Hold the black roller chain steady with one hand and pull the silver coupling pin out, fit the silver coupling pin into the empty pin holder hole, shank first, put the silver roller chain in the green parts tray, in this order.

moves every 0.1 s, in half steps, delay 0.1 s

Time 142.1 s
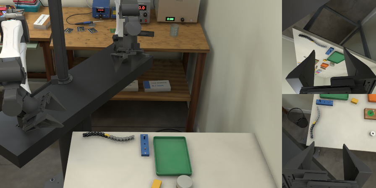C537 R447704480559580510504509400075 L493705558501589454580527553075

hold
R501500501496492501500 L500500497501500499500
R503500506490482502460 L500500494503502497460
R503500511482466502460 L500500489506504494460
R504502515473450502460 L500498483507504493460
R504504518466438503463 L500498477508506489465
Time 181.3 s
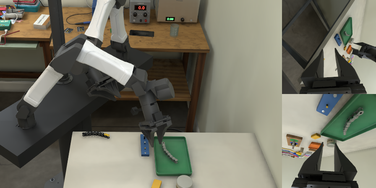C537 R525729476531578445589497546030 L488727539554565447565428478030

R442472477500508500500
R456480482500508500500
R470486488
R483492492
hold
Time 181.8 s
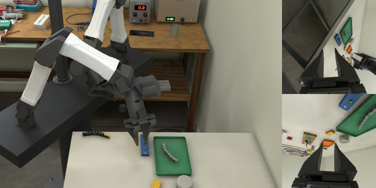C537 R513723470527578443592497540030 L488727539554565447565428478030

hold
hold
hold
hold
hold
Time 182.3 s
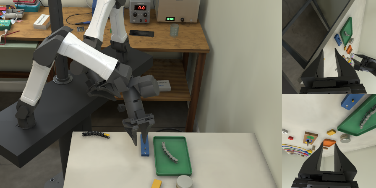C537 R512723470527578443592497539030 L488727539554565447565428478030

hold
hold
hold
hold
hold
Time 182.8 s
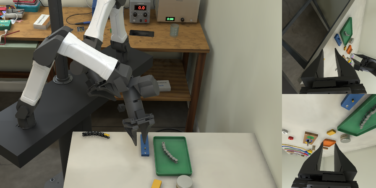C537 R512723470527578443592497539030 L488727539554565447565428478030

done
